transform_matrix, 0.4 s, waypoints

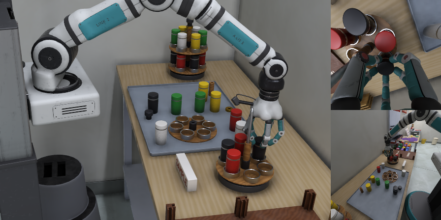R 645 -264 118, -4 -1 -100, 100 -6 -3, 39, tips 0 -28 146, 26 -8 146, 16 22 146, -16 22 146, -27 -9 146. Base. Camera -131 -1327 873, 34 82 -46, 93 -37 3
matrix: 0.059 0.998 -0.035 0.645 0.998 -0.059 -0.007 -0.264 -0.009 -0.035 -0.999 0.118; gripper: 0.039; thumb: 0.000 -0.028 0.146; index: 0.026 -0.008 0.146; middle: 0.016 0.022 0.146; ring: -0.016 0.022 0.146; little: -0.027 -0.009 0.146
base: 0.000 0.000 0.000

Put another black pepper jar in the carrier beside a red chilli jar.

matrix: 0.059 0.998 -0.036 0.645 0.998 -0.059 -0.007 -0.264 -0.009 -0.035 -0.999 0.117; gripper: 0.048; thumb: 0.000 -0.032 0.146; index: 0.031 -0.010 0.146; middle: 0.019 0.026 0.146; ring: -0.019 0.026 0.146; little: -0.030 -0.010 0.146
